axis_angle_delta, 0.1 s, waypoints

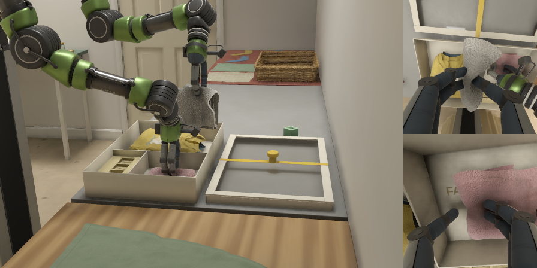R 537 -78 39, 0 0 -100, 3 -100 0, 42, tips 0 -28 146, 12 32 147, -12 32 148. L 586 55 233, -1 1 -100, 2 -100 -1, 5, tips 0 10 142, 12 -12 145, -12 -11 145. Base. Camera 909 -1270 560, -22 92 -32, 97 22 -3

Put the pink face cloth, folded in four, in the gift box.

right position: 0.0 0.3 0.7; rotation: -0.05 0.08 -1.00 0.8; gripper: 4.2; thumb: 0.0 0.1 0.0; index: 0.0 0.0 0.0; middle: 0.0 -0.1 0.0
left position: 0.0 -0.1 0.0; rotation: 0.24 -0.82 -0.52 0.4; gripper: 0.0; thumb: 0.0 -1.6 -0.8; index: 0.0 1.4 -0.6; middle: 0.0 1.6 -0.7
base: 0.0 0.0 0.0
